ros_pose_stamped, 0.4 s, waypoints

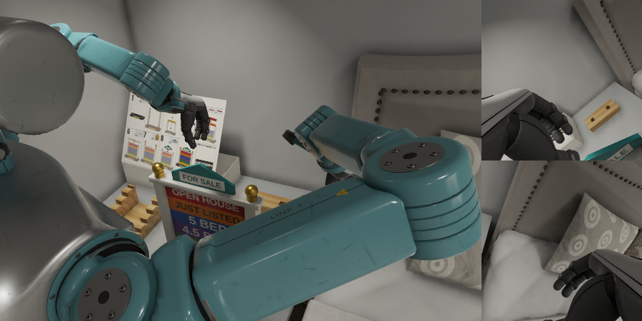R 522 -252 1099, -11 5 -99, 90 -42 -12, 42, tips 15 18 124, 24 75 125, 6 76 125. L 437 76 1195, 6 0 -100, -96 -29 -5, 20, tips 15 -29 125, 24 -65 125, 6 -64 125. Base. Camera -51 -478 1613, 63 55 -55, 63 -78 -6
right_pose: {position: {x: 0.5223, y: -0.2516, z: 1.0993}, orientation: {x: -0.842, y: -0.537, z: 0.031, w: 0.050}}
right_gripper: {position: 0.0422}
right_thumb: {thumb_x: 0.0148, thumb_y: 0.0180, thumb_z: 0.1240}
right_index: {index_x: 0.0237, index_y: 0.0748, index_z: 0.1255}
right_middle: {middle_x: 0.0064, middle_y: 0.0756, middle_z: 0.1249}
left_pose: {position: {x: 0.4366, y: 0.0756, z: 1.1946}, orientation: {x: -0.803, y: 0.595, z: -0.021, w: 0.018}}
left_gripper: {position: 0.0200}
left_thumb: {thumb_x: 0.0148, thumb_y: -0.0295, thumb_z: 0.1246}
left_index: {index_x: 0.0242, index_y: -0.0647, index_z: 0.1250}
left_middle: {middle_x: 0.0061, middle_y: -0.0643, middle_z: 0.1253}
base: {forward: 0.0000, left: 0.0000, turn_left: 0.000}

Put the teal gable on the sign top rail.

finished: true
